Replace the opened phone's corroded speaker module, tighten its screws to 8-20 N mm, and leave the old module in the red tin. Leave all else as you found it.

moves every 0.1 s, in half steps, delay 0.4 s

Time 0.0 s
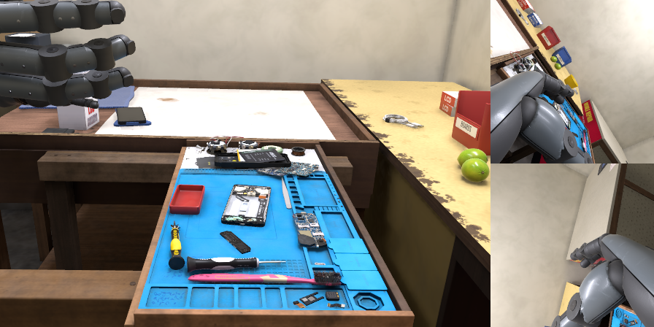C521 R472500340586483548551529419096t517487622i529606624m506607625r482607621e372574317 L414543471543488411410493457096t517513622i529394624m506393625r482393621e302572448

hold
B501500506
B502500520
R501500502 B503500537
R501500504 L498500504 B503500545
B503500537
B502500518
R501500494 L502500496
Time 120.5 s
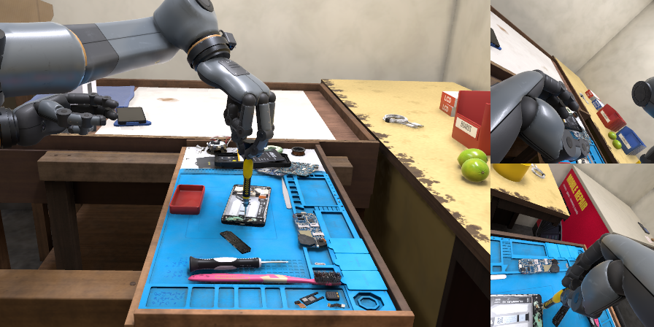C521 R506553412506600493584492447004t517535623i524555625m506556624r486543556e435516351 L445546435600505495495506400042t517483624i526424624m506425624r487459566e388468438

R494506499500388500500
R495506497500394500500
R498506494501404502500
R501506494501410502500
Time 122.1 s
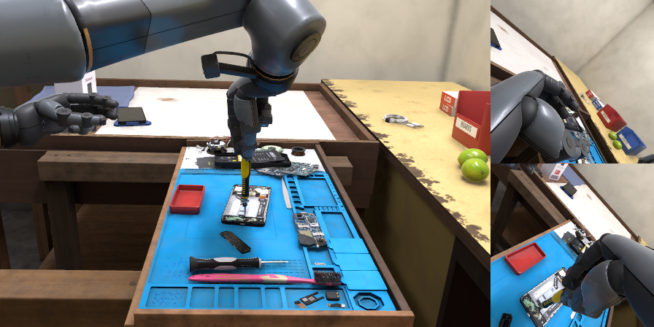C521 R504553411501600509474491596004t517535623i524555625m506556624r486543556e438510339 L444546435600505495495506400042t517483624i526424624m506425624r487459566e388468438

R501490502499532498500t501508497i500495498e502506445
R500496500500558500500t501506498i500496498m500496498e499512412
R497500500500572500500t501507498
R498500501500580500500t501509497i500495498m500495498
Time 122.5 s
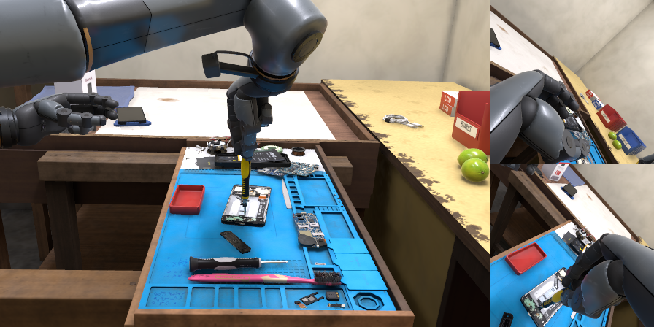C521 R504552411501600508475492597004t517535623i524555625m506556624r486543556e438509338 L445546435600505495495506400042t517483624i526424624m506425624r487459566e388468438

R499500506503584500500t501511496e491508446
R498500507503588500500i500494498m500495497e489528470
R499500506503592500500
R502498503502596499500m500494497
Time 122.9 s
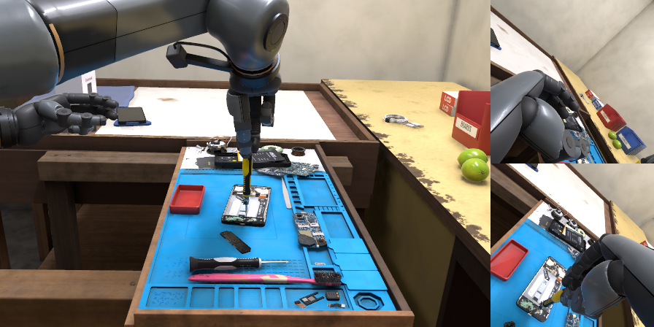C521 R505552411505600505525494597004t517535623i524555624m506555624r486543556e437511320 L445546435600505495495506400042t517483624i526424624m506425624r487459566e388468438

R504500502500604500500
R502498503500610500500
R502498503499612498500
R504498502499612498500
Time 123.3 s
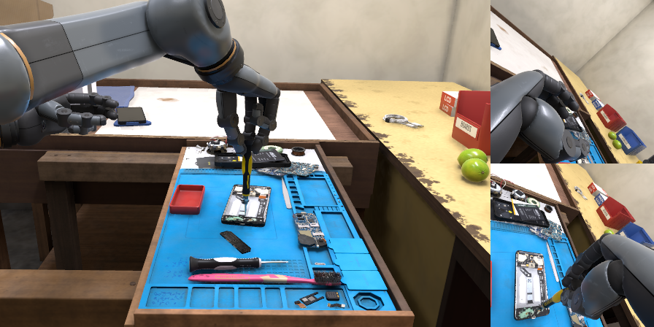C521 R505552411507600502579493561004t517535622i524555624m506556624r486543556e436515318 L445546435600505495495506400042t517483624i526424624m506425624r487459566e388468438

R503500500499612498500
R500500500498604501500
R497500500497584502500e480470610
R497500500497568502500e478454591
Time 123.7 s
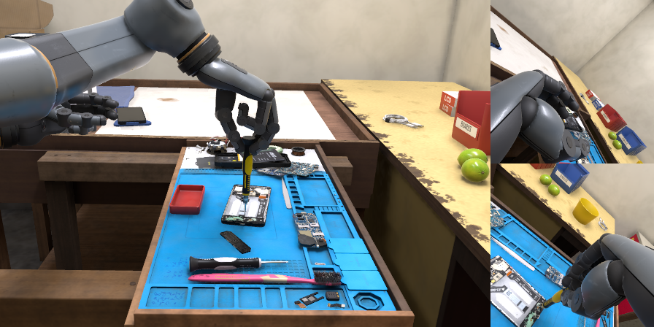C521 R505552412507600497598492484004t517535622i524555624m506556624r486543556e437518336 L445546435600505495495506400042t517483624i526424624m506425624r487459566e388468438

R499500498498560501500e470452590
R500498497500548500500
R499496498499526498500
R497498500t500509498i500495498m500495498
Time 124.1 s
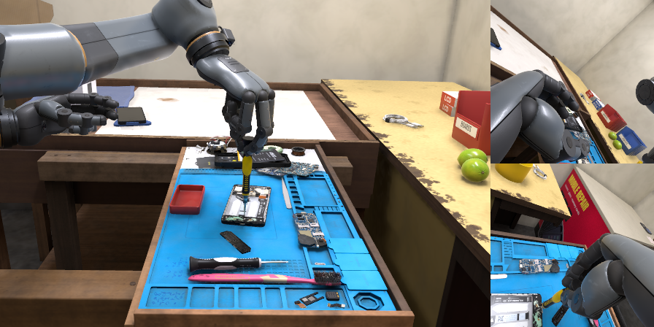C521 R505552412503600492569493428004t517535622i524555624m506556624r486543556e433513359 L445546435600505495495506400042t517483624i526424624m506425624r487459566e388468438

Rt500506499i500496499m500496499
hold
R500502500m500496498
R502502499
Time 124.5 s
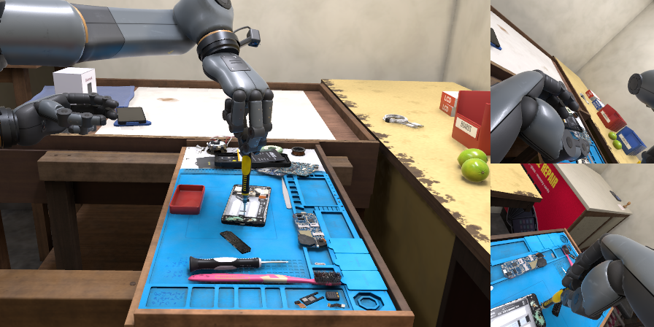C521 R505552412502600492551492415004t517535623i524555624m506556624r486543556e428508371 L445546435600505495495506400042t517483624i526424624m506425624r487459566e388468438

R503504498
hold
hold
hold
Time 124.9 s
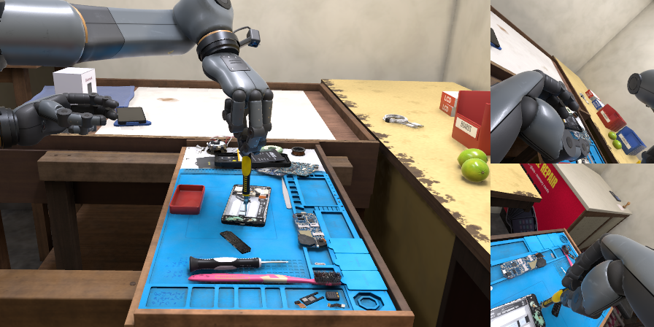C521 R505552411502600491552492415005t516534623i524555625m506555624r486543556e428508371 L445546435600505495495506400042t517483624i526424624m506425624r487459566e388468438

hold
R500500503
R499500506
hold
hold
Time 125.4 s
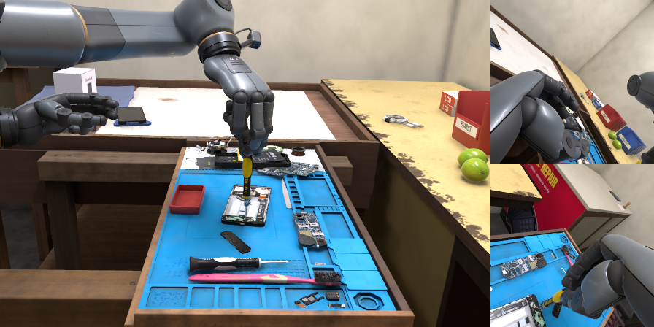C521 R506552411502600491552492415005t516534623i524555625m506555624r486543556e428509371 L445546435600505495495506400042t517483624i526424624m506425624r487459566e388468438

hold
R502502499
R500504500
R498506501
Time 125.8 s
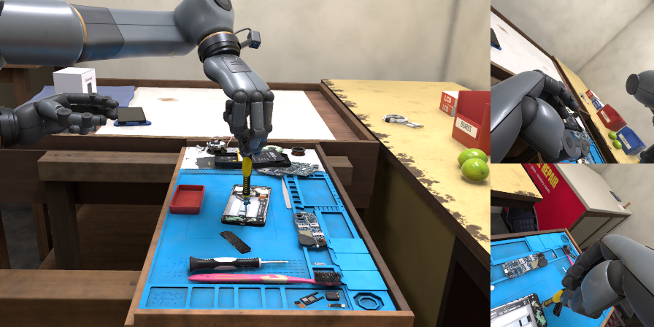C521 R506552412502600491552492415005t516534623i524555625m506555624r486543556e427508373 L445546435600505495495506400042t517483624i526424624m506425624r487459566e388468438

R500506500t501508497
hold
hold
hold
R500496500
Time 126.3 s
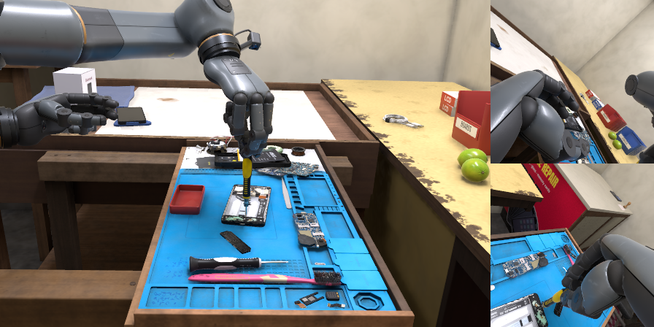C521 R506553412502600491552492415004t516534623i524555625m506555624r486543556e426509373 L445546435600505495495506400042t517483624i526424624m506425624r487459566e388468438

R500492500
R499492498
hold
hold
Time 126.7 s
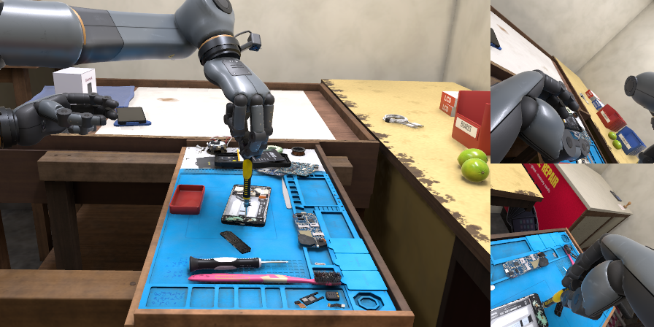C521 R506553412502600491552492415004t517534623i524555625m506555624r486543556e426509374 L445546435600505495495506400042t517483624i526424624m506425624r487459566e388468438

hold
hold
R500502500
hold
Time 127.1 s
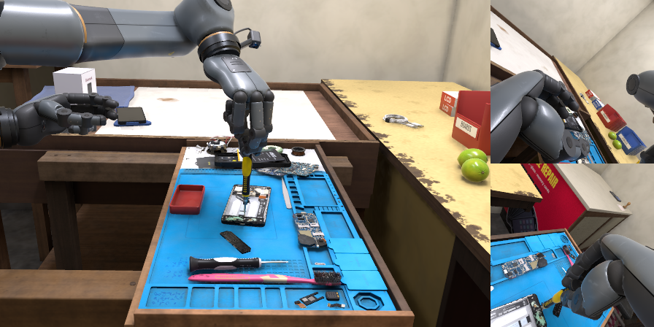C521 R506552412502600491552492415004t517534623i524555625m506555624r486543556e427508373 L445546435600505495495506400042t517483624i526424624m506425624r487459566e388468438

hold
hold
R500498500
R500498497
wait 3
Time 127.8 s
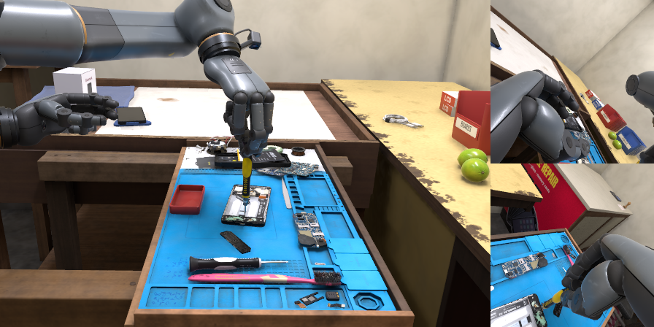C521 R506553412502600491552492415004t517534623i524555625m506555624r486543556e427508373 L445546435600505495495506400042t517483624i526424624m506425624r487459566e388468438

hold
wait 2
R500502500
R500506500
R500506500
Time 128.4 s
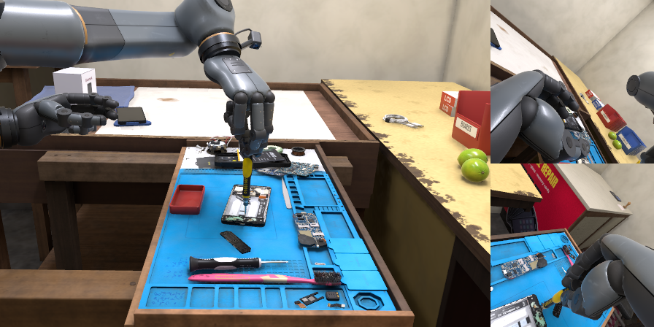C521 R506553411502600491552492415004t517534623i524555625m506555624r486543556e427509372 L445546435600505495495506400042t517483624i526424624m506425624r487459566e388468438

R500504500
Rt501509497i500496498
R500504500t501510497i500495498m500495498
Rt502511497
R500504500501496502500i500494498
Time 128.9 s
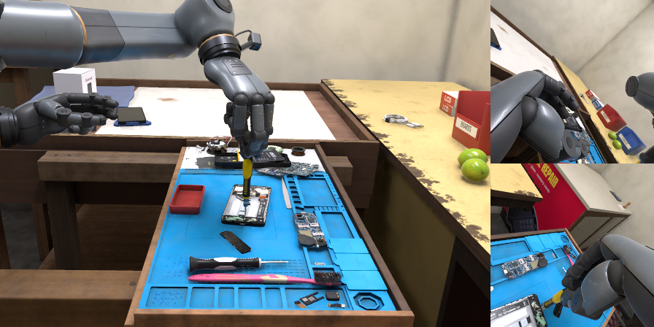C521 R506553411502600492552492415004t517535623i524555625m506555624r486543556e427509373 L445546435600505495495506400042t517483624i526424624m506425624r487459566e388468438

R498504501501480502500
R500504500500462500500e538528422
R500504497500452500500e531538417
R500502500500450500500
R498502501500434500500
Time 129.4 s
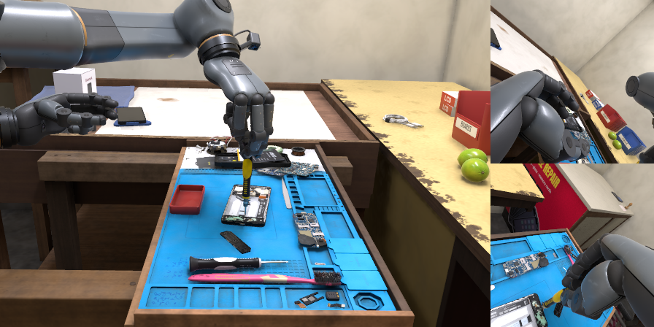C521 R506553412502600492557492418004t517535623i524555624m506555624r486543556e429510368 L445546435600505495495506400042t517483624i526424624m506425624r487459566e388468438

R497504502500410500500
R496502498500394500500
R495502497500390500500e507504380
R496504498498390501500
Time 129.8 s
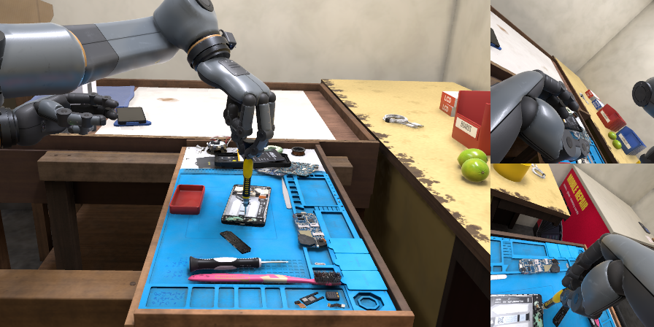C521 R506553412505600493585492447004t517535623i524555625m506555624r486543556e435516351 L445546435600505495495506400042t517483624i526424624m506425624r487459566e388468438

R494504499500388503500
R495504497501392502500e493486434
R498504494503402500500
R499506493501408502500
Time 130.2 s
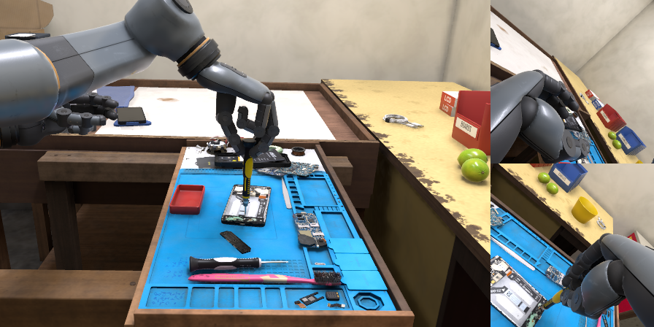C521 R505553412509600498597492523004t517535623i524555625m506555624r486543556e437517326 L445546435600505495495506400042t517483624i526424624m506425624r487459566e388468438

R501506494500410500500
R501504494500410500500
R501504494501414502500t500510497
R501504494501420502500
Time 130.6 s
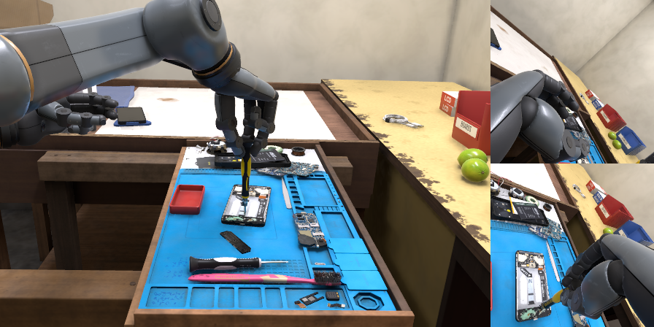C521 R504553412507600504556493583004t517535623i524555625m506555624r486543556e436514317 L445546435600505495495506400042t517483624i526424624m506425624r487459566e388468438

R502504496500426500500
R499504498498448501500
R496504501500476503500
R499504498
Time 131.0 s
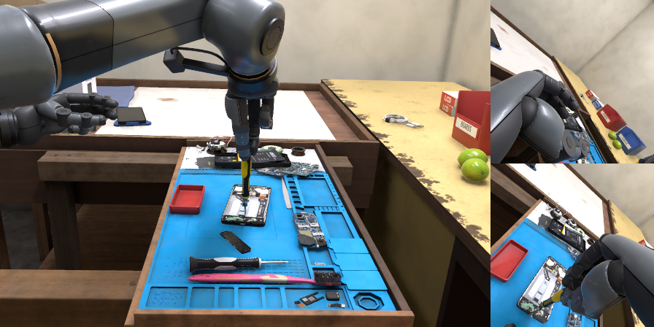C521 R504553411503600508497492600004t517535623i524555624m506556624r486543556e438512328 L445546435600505495495506400042t517483624i526424624m506425624r487459566e388468438

hold
hold
R500502500
R500500500
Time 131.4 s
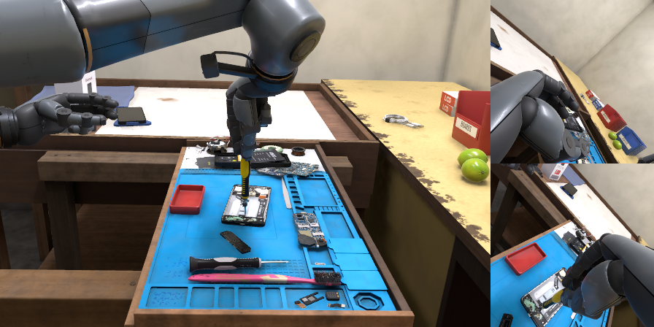C521 R504553411501600509474492596004t517535623i524555624m506556624r486543556e438510339 L445546435600505495495506400042t517483624i526424624m506425624r487459566e388468438

R504500499
R509500498t501508498i500495499
R513498500t501507498i500496499m500496498
R514498499499504498500
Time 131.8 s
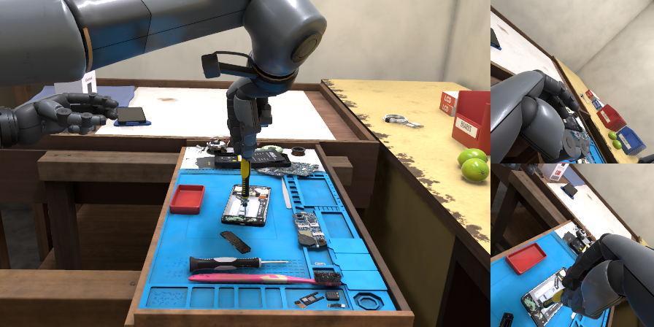C521 R504553411501600509474492596004t516535623i524555624m506556624r486543556e438509339 L445546435600505495495506400042t517483624i526424624m506425624r487459566e388468438

R510496500499522498500
R503496498500540500500
R497494500500550500500e500514413
R496494501502552499500t501508497i500496498
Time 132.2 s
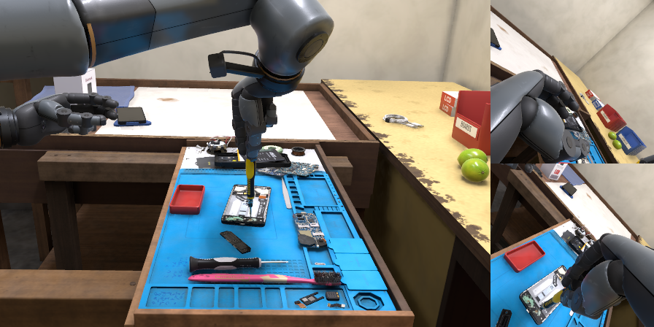C521 R506553411501600508475492596004t517534623i524555625m506556624r486543556e438508343 L445546435600505495495506400042t517483624i526424624m506425624r487459566e388468438

R495496504502560499500t501510497i500495498m500495498
R495500504500574500500t501511497
R495502504501582502500i500494498e491514459
R497500505503588500500e490540485
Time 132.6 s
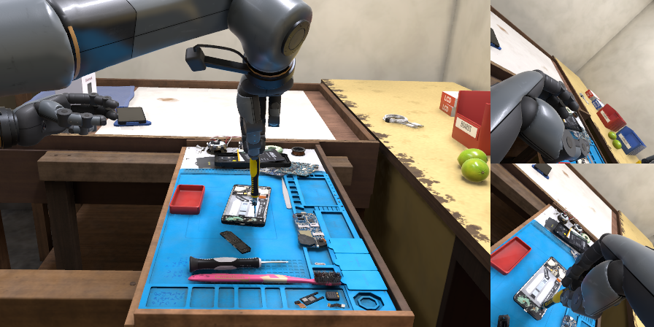C521 R507552410504600507508493599004t517534623i524555625m506555624r486543556e438511326 L445546435600505495495506400042t517483624i526424624m506425624r487459566e388468438

R498498507502594499500m500494497e493548511
R499498506502602499500
R500498503502608499500
R500498503500610500500e506508582
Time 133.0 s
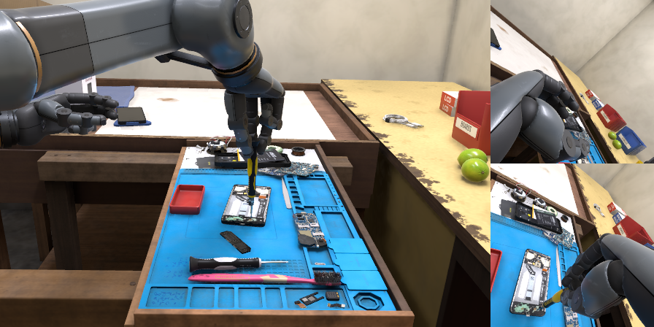C521 R506552411507600504562493578004t517535623i524555625m506556624r486543556e436514317 L445546435600505495495506400042t517483624i526424624m506425624r487459566e388468438

R500498503500612500500
R500500500498612501500e499484615
R500500500498610501500
R497498500497594500500e482472619
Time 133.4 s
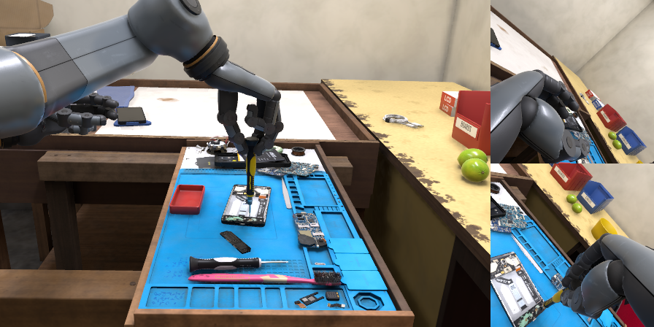C521 R506552411508600499599492513004t517535623i524555625m506555624r486543556e437520328 L445546435600505495495506400042t517483624i526424624m506425624r487459566e388468438

R494500499496572501500e479462596
R496498498498560501500e477458587
R499498498498554501500e462458594
R497498500500536500500
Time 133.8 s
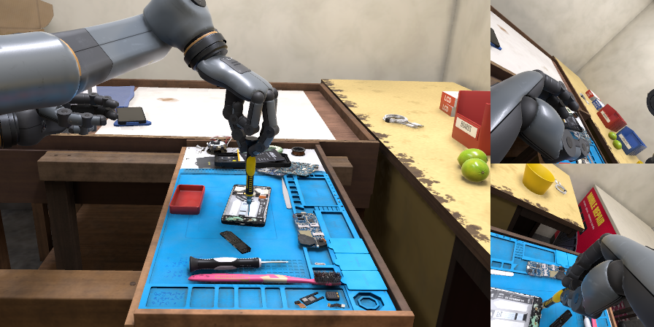C521 R506552412505600494580493441004t517535623i524555625m506555624r486543556e435516353 L445546435600505495495506400042t517483624i526424624m506425624r487459566e388468438

hold
R499500498500502500500t500509497i500495498m500495498
Rt500507498i500496499m500496499
R500500500
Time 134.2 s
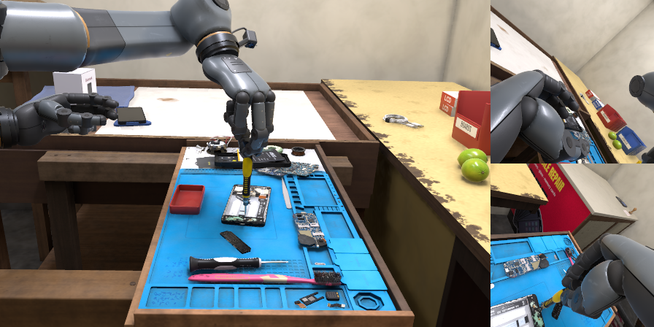C521 R506552411502600492553492415004t517535623i524555625m506555624r486543556e429508370 L445546435600505495495506400042t517483624i526424624m506425624r487459566e388468438

Rm500496498
Ri500496498
hold
R501502502
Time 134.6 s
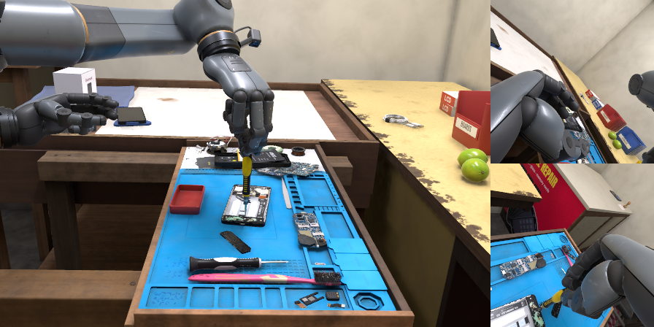C521 R506552411502600492552492415004t516535623i524555625m506556625r486543556e428508370 L445546435600505495495506400042t517483624i526424624m506425624r487459566e388468438

hold
R500502503
hold
hold
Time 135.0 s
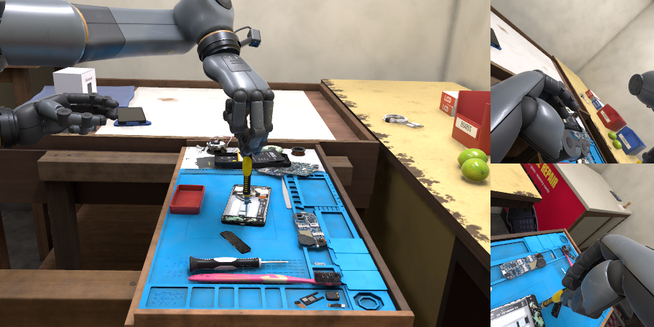C521 R506552411502600492552492415004t516535623i524555624m506556624r486543556e428508371 L445546435600505495495506400042t517483624i526424624m506425624r487459566e388468438

hold
R497500500
hold
R497498500
hold
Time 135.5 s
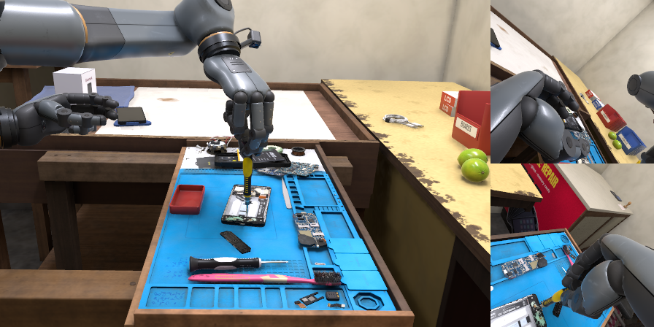C521 R506552411502600492552492415004t516535623i524555624m506556624r486543556e428508371 L445546435600505495495506400042t517483624i526424624m506425624r487459566e388468438

hold
hold
R500502500
R500506500
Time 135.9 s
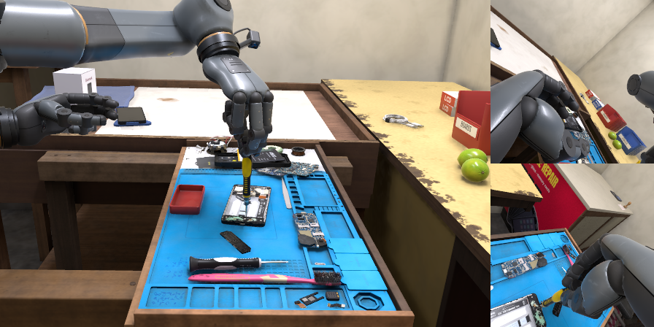C521 R505552411502600492552492415004t516535623i524555624m506556624r486543556e428508371 L445546435600505495495506400042t517483624i526424624m506425624r487459566e388468438

R500508500
R500506500
R500506500
R500506500t502509497m500495498
Rt502510496i500495498m500494497
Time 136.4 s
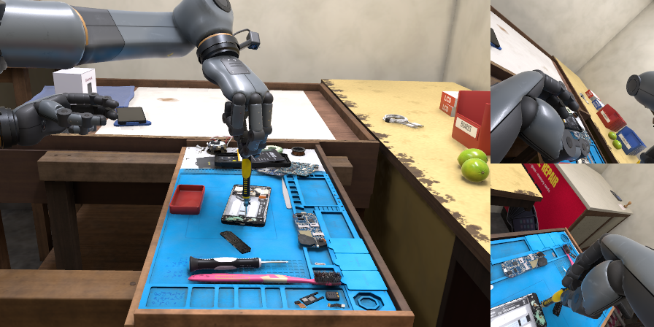C521 R505553411502600492552492415004t516535623i524555624m506556624r486543556e428509371 L445546435600505495495506400042t517483624i526424624m506425624r487459566e388468438

Rt502511496
hold
R500506500498496501500t501511497
R500506500498476501500
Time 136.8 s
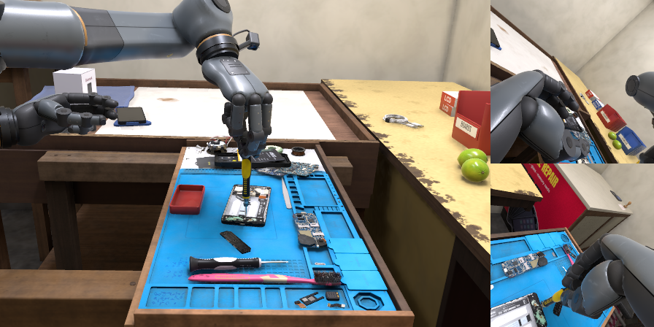C521 R505553412502600492552492415004t517535623i524555624m506555624r486543556e428509371 L445546435600505495495506400042t517483624i526424624m506425624r487459566e388468438

R500504500501456502500e535536416
R499504496501448502500
R499502496500442500500
R497502500500422500500
